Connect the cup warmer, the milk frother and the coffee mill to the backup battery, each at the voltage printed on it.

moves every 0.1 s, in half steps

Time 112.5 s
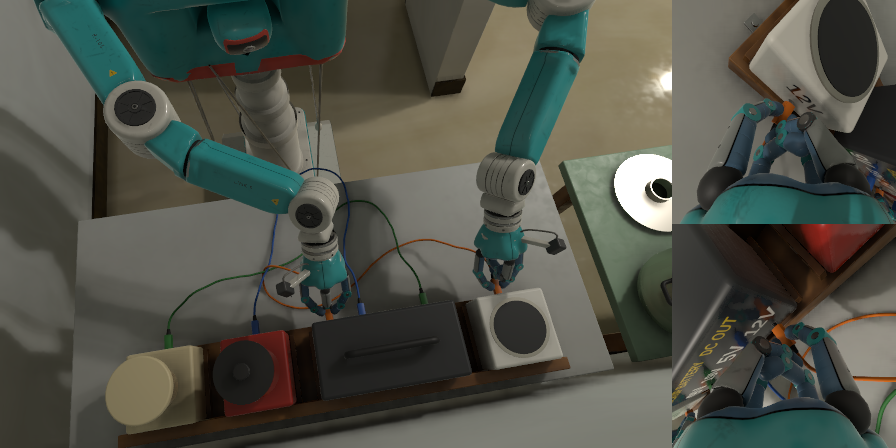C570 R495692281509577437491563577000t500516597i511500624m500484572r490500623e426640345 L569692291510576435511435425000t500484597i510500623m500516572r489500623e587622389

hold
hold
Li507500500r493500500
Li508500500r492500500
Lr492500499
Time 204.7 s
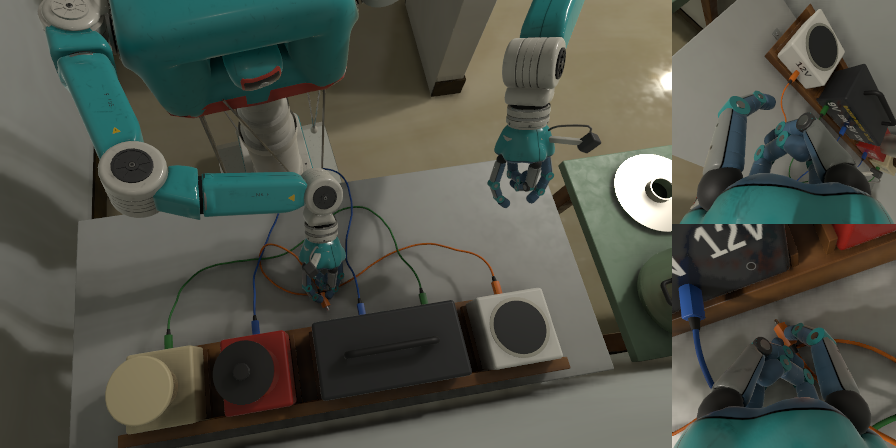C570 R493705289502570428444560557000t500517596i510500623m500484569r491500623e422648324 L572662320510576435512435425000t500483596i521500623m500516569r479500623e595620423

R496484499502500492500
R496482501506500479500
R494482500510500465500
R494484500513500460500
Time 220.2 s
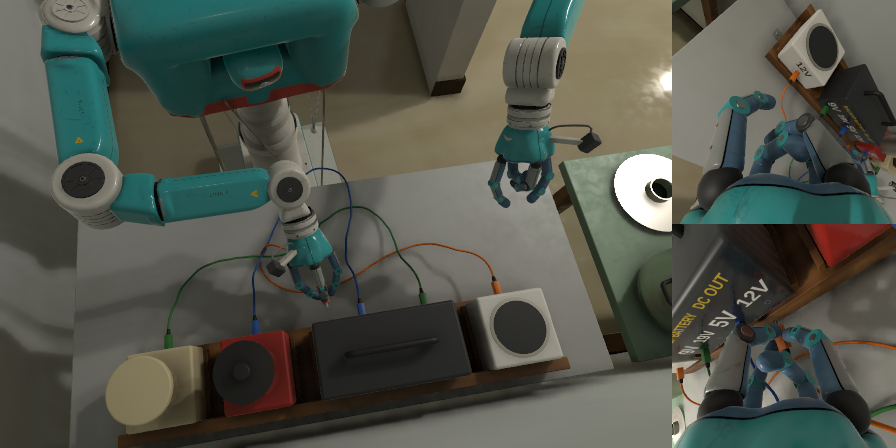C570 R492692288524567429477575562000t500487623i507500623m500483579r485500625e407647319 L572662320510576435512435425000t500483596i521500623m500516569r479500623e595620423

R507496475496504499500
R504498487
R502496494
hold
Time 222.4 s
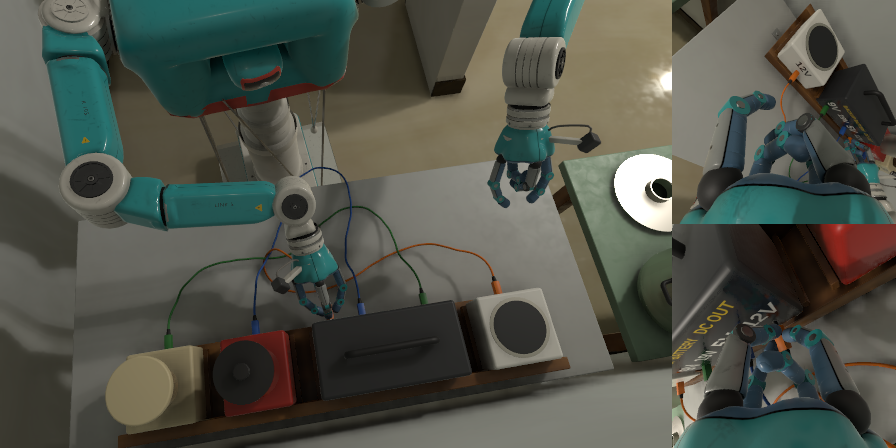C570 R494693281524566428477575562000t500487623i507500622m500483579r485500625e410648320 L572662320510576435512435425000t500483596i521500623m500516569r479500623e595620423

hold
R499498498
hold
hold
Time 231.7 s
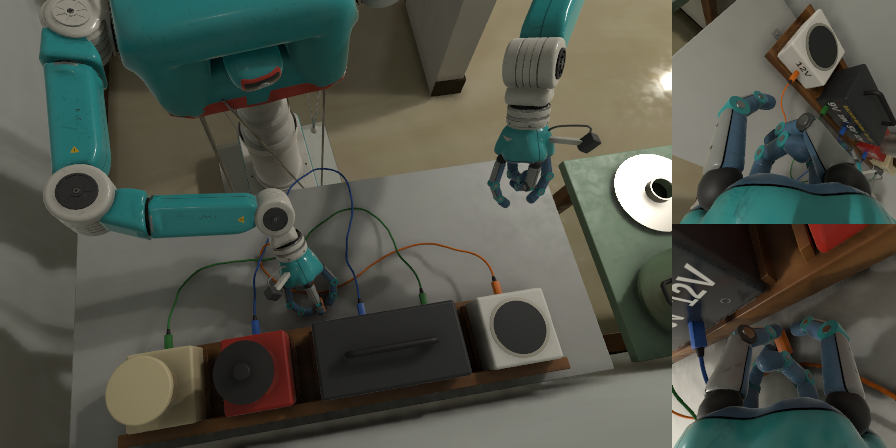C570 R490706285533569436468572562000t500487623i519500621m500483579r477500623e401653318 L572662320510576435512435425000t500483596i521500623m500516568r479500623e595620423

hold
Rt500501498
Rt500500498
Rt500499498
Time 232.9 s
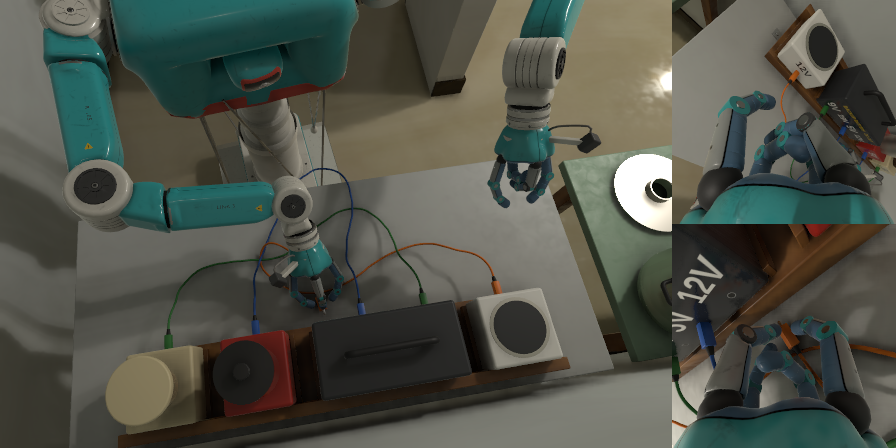C570 R491704287523570433478571567000t500487623i520500623m500483579r480500623e408652319 L572662320510576435512435425000t500483596i521500623m500516568r479500623e595620423

R504496507499510502500
R501496504500504500500
R501498502
hold
R499498502
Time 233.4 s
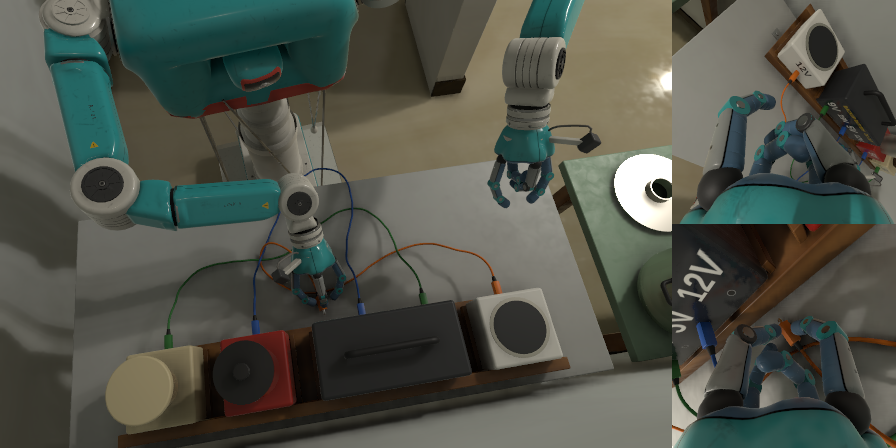C570 R492704288519571432480571568000t500487623i520500623m500483579r480500623e411652320 L572662320510576435512435425000t500483596i521500623m500516568r479500623e595620423

hold
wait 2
R497496503500494500500
R496498507500486500500
R496500507
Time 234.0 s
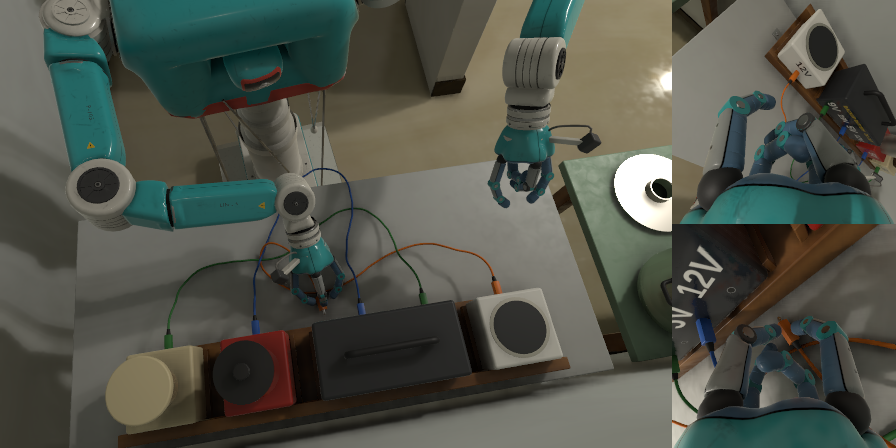C570 R492704289523571433477571567000t500487623i520500623m500483579r480500623e409652319 L572662320510576435512435425000t500483596i521500623m500516568r479500623e595620423

R497502503
R499504502
R499504502
hold
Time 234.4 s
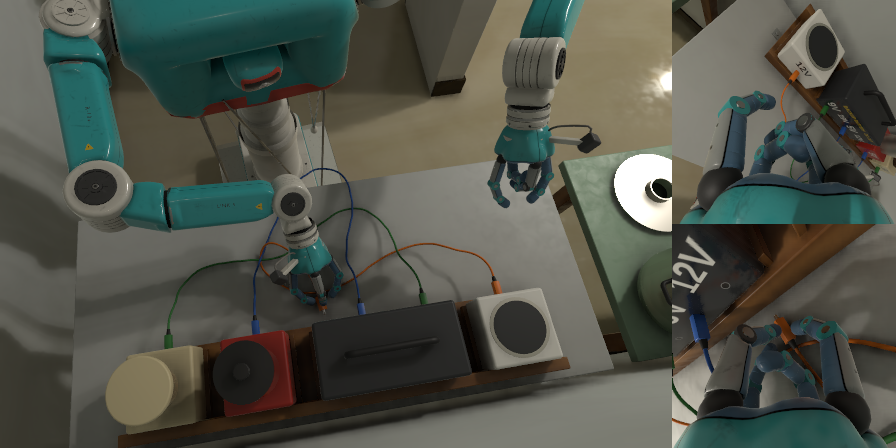C570 R491705289523571433476571567000t500487623i520500623m500483579r480500623e408653319 L572662320510576435512435425000t500483596i521500623m500516568r479500623e595620423

hold
R498498499
R496498499
R494498498
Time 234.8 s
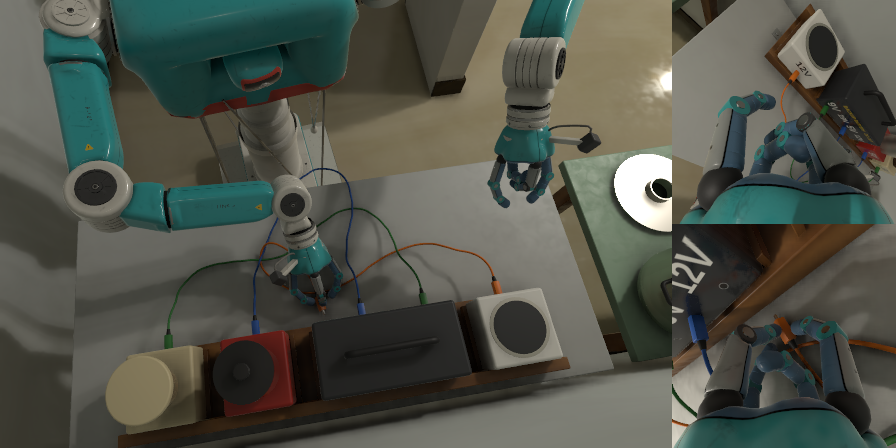C570 R491706289523571433476571567000t500487623i520500623m500483579r480500623e408653319 L572662320510576435512435425000t500483596i521500623m500516568r479500623e595620423

R494498500
R494500500
R494500498
R494500498t500500499
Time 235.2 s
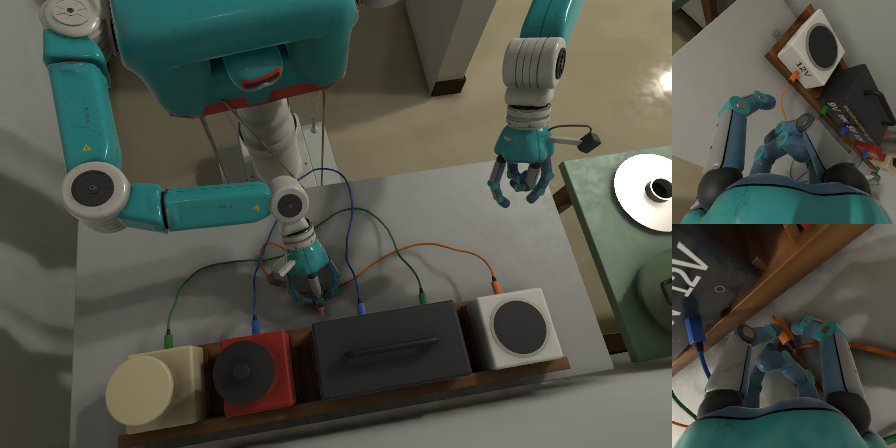C570 R490706289524571433476571567000t500486623i520500623m500483579r480500623e407653319 L572662320510576435512435425000t500483596i521500623m500516568r479500623e595620423

R496502501t500501498
hold
Rt500503498
R499498502500498500500t500504499i501500500
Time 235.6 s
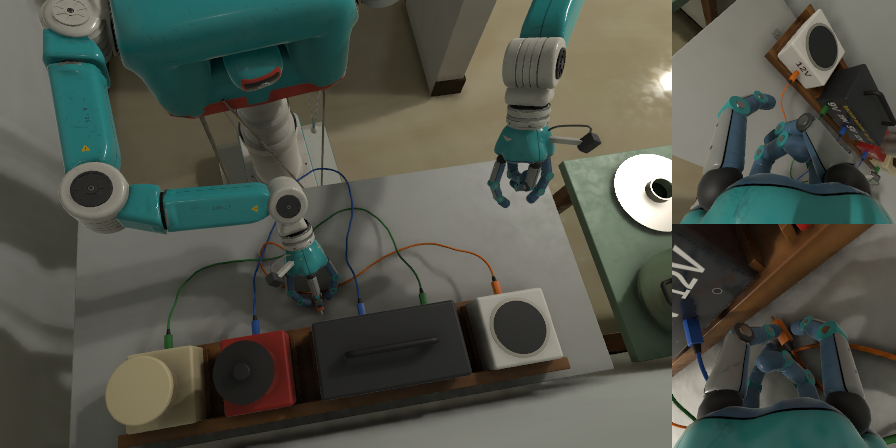C570 R489706289524571433476571566000t500486622i519500623m500483579r480500623e406653319 L572662320510576435512435425000t500483596i521500623m500516568r479500623e595620423

Rt500504500i501500501r501500501
Rt500504501
R499500502
Rt500502501
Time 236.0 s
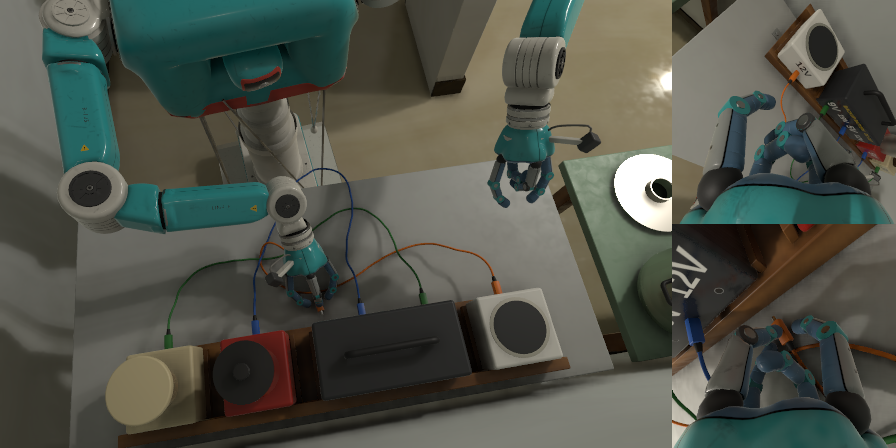C570 R489706289524570433476571566000t500488624i521500624m500483579r480500624e406653319 L572662320510576435512435425000t500483596i521500623m500516568r479500623e595620423

Rt500501500i492500500r508500500
Rt500499499i490500498r511500498
Rt500498498i489500498r511500497
Rt500497497i488500496r513500495
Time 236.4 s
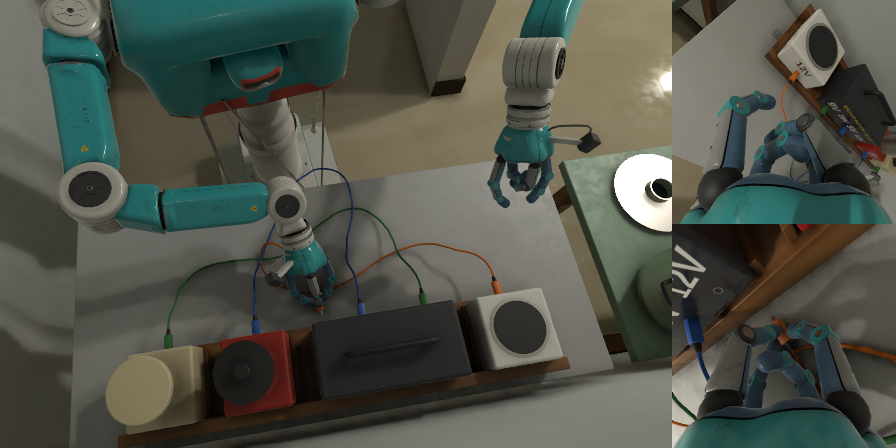C570 R489706289524570433476571566000t500487623i513500623m500483579r489500622e406653319 L572662320510576435512435425000t500483596i521500623m500516568r479500623e595620423

Ri488500496r512500495
Ri487500495r512500495
Rt500501501
Rt500501502r512500494
hold
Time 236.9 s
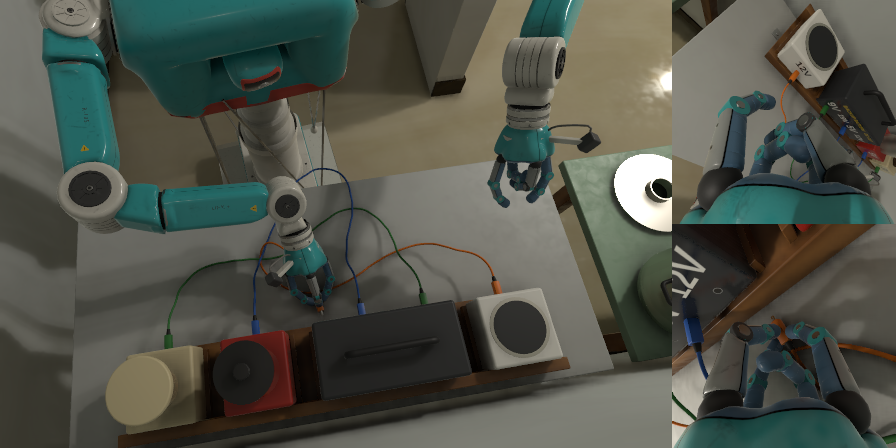C570 R489706289524570433476571566000t500486622i512500624m500483579r490500623e406653319 L572662320510576435512435425000t500483596i521500623m500516568r479500623e595620423

Rt500501501
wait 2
R499490502
R501478504
R502464509498502499500
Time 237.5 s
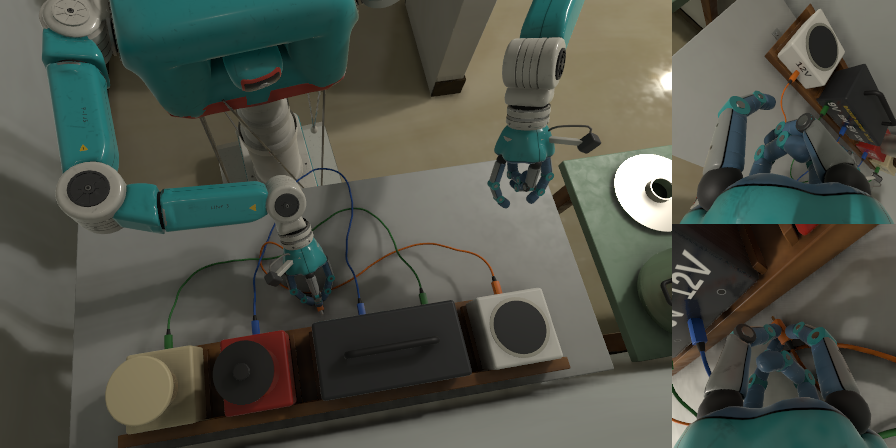C570 R489705289524571433476571566000t500486623i512500624m500483579r490500623e406652319 L572662320510576435512435425000t500483596i521500623m500516568r479500623e595621423

R503456511498506499500
R511456511497512497500
R519462514494518498500
R520468510492520498500
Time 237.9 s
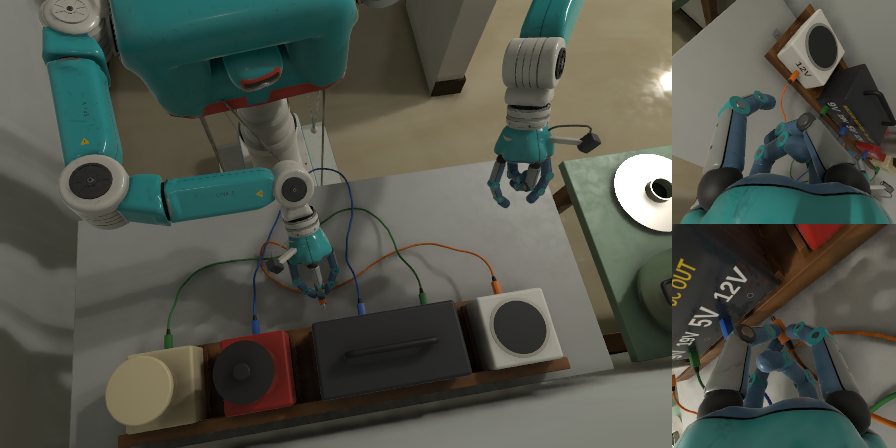C570 R491697291520569431481572566000t500486623i512500624m500483579r490500623e411648320 L572662320510576435512435425000t500483596i521500623m500516568r479500623e595620423

R519476505492520498500
R513484499494514498500
R507490496
hold
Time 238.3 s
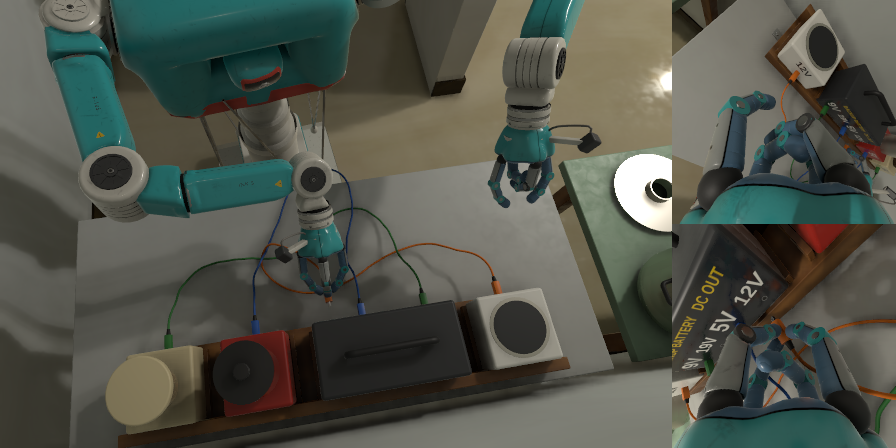C570 R494693291512565425489576565000t500486623i512500624m500483579r490500623e417647322 L572662320510576435512435425000t500483596i521500623m500516568r479500623e595620423

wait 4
Lm500500508
hold
hold
R500498492502504501500
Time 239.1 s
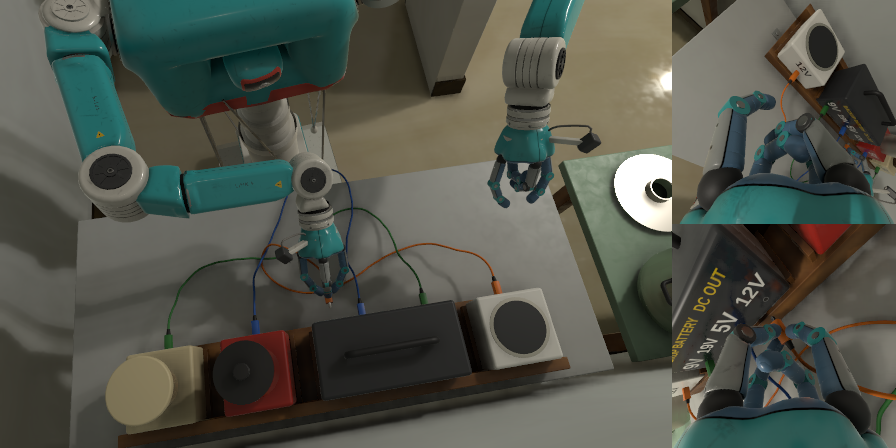C570 R494693291512565425489576565000t500486623i512500624m500483579r490500623e417647322 L572662320510576435512435425000t500483596i521500623m500516568r479500623e595620423

R501498482504506501500
R501496480506506502500
R501496482504506501500
R499496489
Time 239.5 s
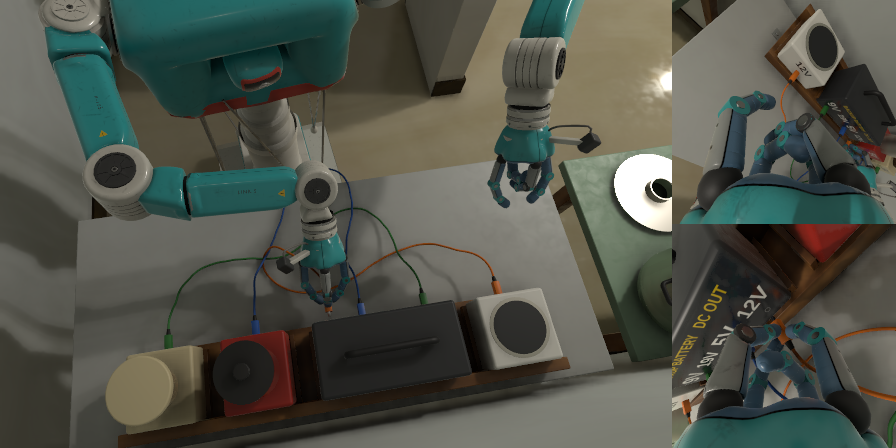C570 R495693286508568427492573567000t500486623i512500624m500483579r490500623e419647323 L572662320510576435512435425000t500483596i521500623m500516568r479500623e595620423

hold
hold
hold
hold
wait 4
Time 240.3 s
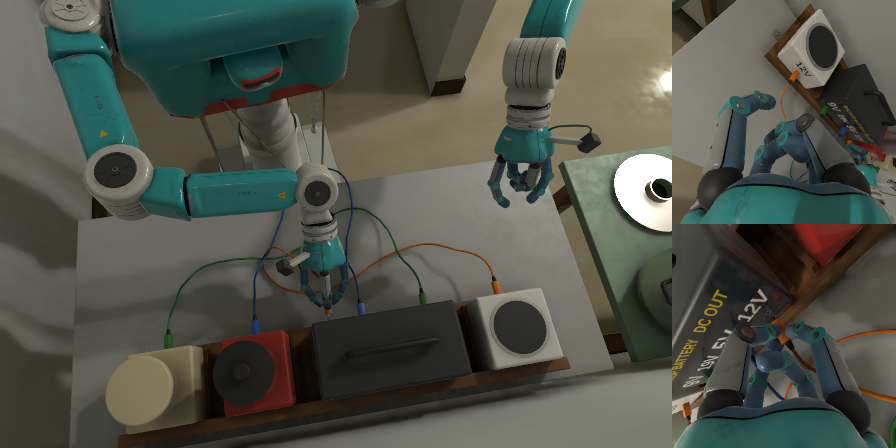C570 R494693286508568427492573567000t500486623i512500624m500483579r490500623e418647323 L572662320510576435512435425000t500483596i521500623m500516568r479500623e595620423

R503498497
R504498493
R502498492
R502498494
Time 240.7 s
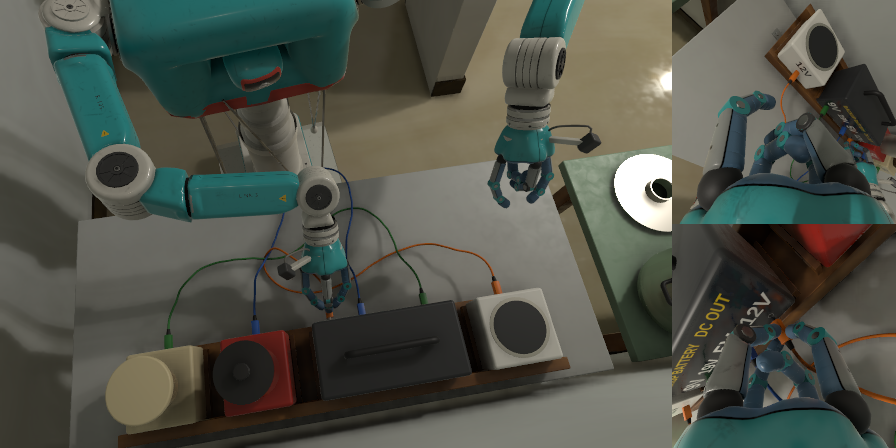C570 R495693284508568427492573567000t500486623i512500624m500483579r490500623e419647323 L572662320510576435512435425000t500483596i521500623m500516568r479500623e595620423

R501500496
R502500499
R502500499
R503502497
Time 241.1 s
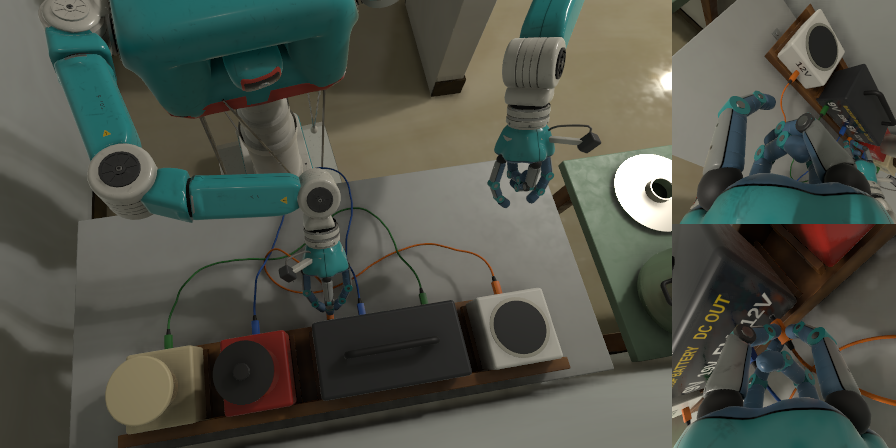C570 R495693283508568427492573567000t500486623i512500624m500483579r490500623e420648323 L572662320510576435512435425000t500483596i521500623m500516568r479500623e595620423

hold
R501500496
Rt500501500
R500498494t500502499
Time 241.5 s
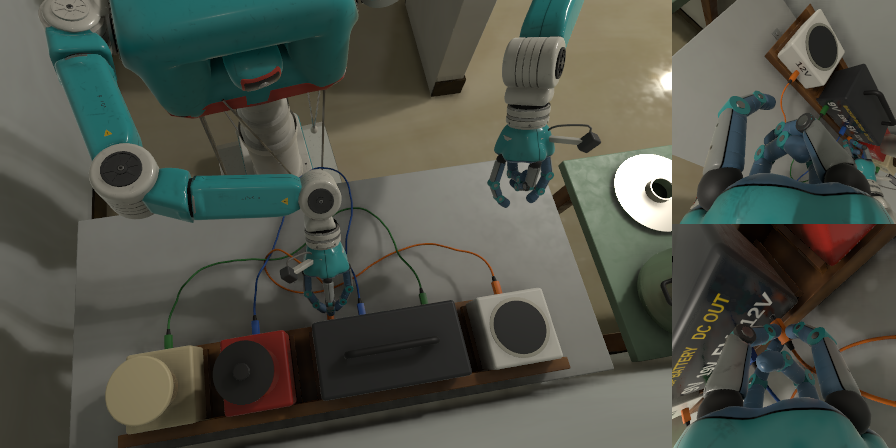C570 R496694283508568427492573567000t500487623i512500624m500483579r490500623e420648323 L572662320510576435512435425000t500483596i521500623m500516568r479500623e595620423

hold
Rt500503499
Rt500503499
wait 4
R500496494
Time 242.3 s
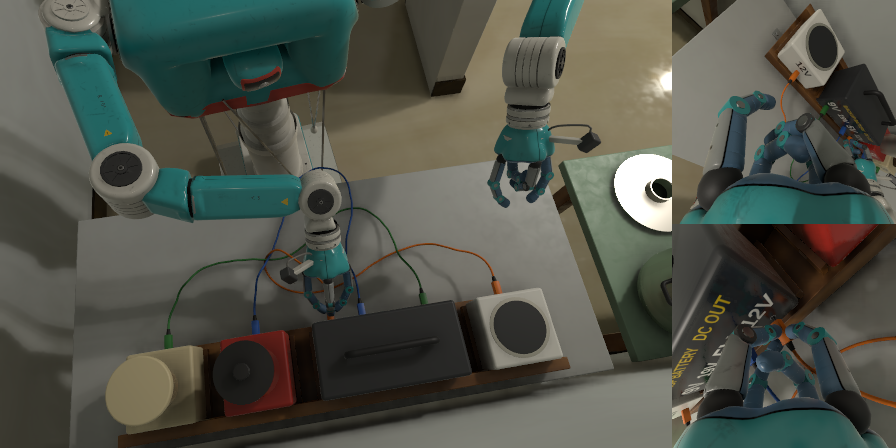C570 R496694283508568427492573567000t500487623i512500624m500483579r490500623e420648323 L572662320510576435512435425000t500483596i521500623m500516568r479500623e595620423

R498496491
R498496491
R497496489
hold
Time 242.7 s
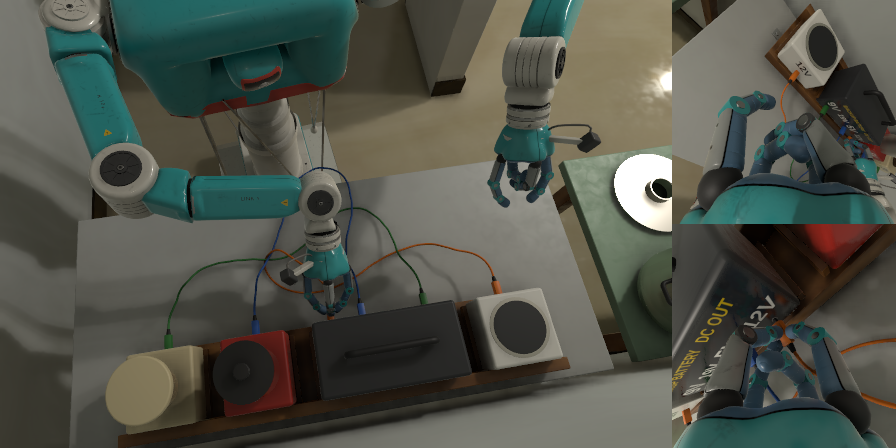C570 R496693282508568427492573568000t500489622i512500624m500483579r490500623e420648323 L572662321510576435512434425000t500483596i521500623m500516568r479500623e595620423

R498496491
R500498494t500495502
R500502492500500500500t500493503
R502504492t500491503
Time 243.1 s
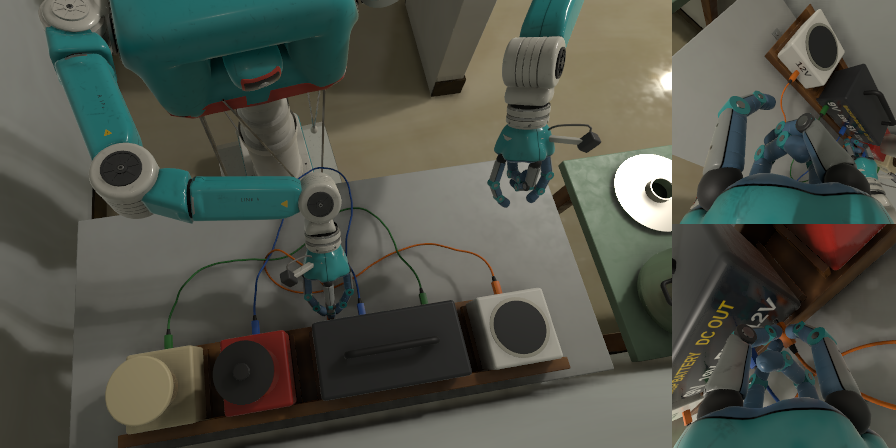C570 R496693281508568427492573568000t500486623i512500624m500483579r491500623e420648323 L572662321510576435512434425000t500483596i521500623m500516568r479500623e595620423

hold
R500500494t500501500
Rt500504499
R499496498
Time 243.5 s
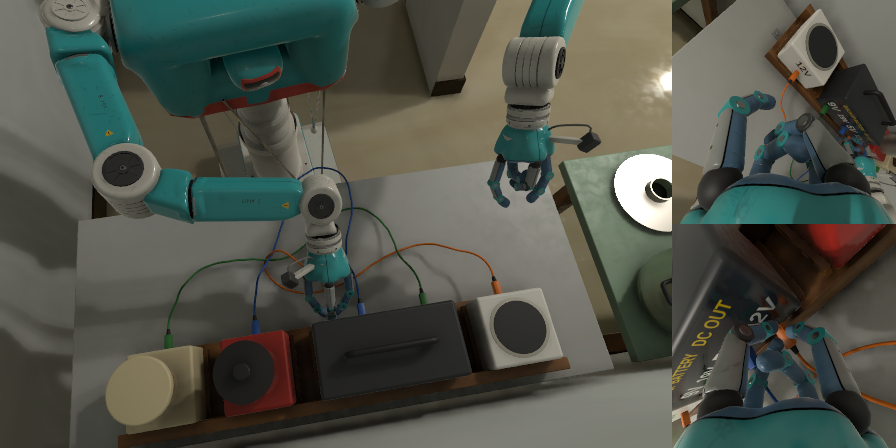C570 R496694281508568427492573568000t500483625i512500624m500483579r491500623e420648324 L572662320510576435512434425000t500483596i521500623m500516568r479500623e595620423

R498494499
Rt500505498
Rt500506497
Rt500507496
